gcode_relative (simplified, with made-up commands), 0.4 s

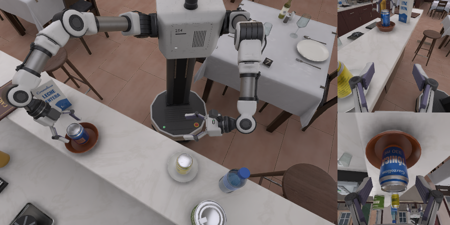R 613 -529 104, 18 47 -86, -94 34 -1, 87. L 636 -84 109, -17 -92 -35, -98 19 0, 79. Camera 964 -186 818, -49 5 -87, 8 100 1

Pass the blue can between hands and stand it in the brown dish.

T1 G91 G1 X-8.2 Y-23.5 Z50.5
